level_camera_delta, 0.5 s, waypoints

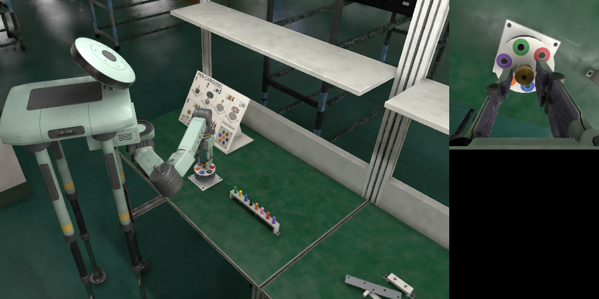R -93 1107 1383, 0 100 0, 87 0 -49, 34. Base. Camera 2013, 0 60 80, 100 0 0

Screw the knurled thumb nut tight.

R500500500500373500500 B500500500
